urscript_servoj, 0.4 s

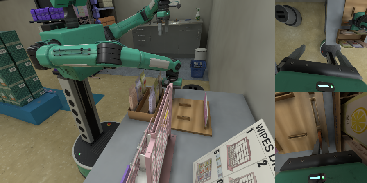R joints 94 -6 -117 62 -73 68 -36, 640 114 51, 1 0 -100, -99 -17 -1, 7. L joints 121 63 -93 108 -69 108 -132, 496 350 393, 0 0 -100, 0 -100 0, 110. Torso joints 639. Base. Camera 875 -636 562, -46 72 -51, 87 49 -9
servoj([1.6390, -0.1104, -2.0484, 1.0811, -1.2762, 1.1800, -0.6234]) # right
rq_move(238) # right
servoj([2.1076, 1.0910, -1.6285, 1.8788, -1.1986, 1.8887, -2.3006]) # left
rq_move(0) # left
set_torso([0.639])
set_base([0.000, 0.000, 0.0000])

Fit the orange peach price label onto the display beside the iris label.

servoj([1.6474, -0.1076, -2.0435, 1.0857, -1.2725, 1.1869, -0.6236]) # right
rq_move(255) # right
set_base([0.000, 0.000, 0.0001])
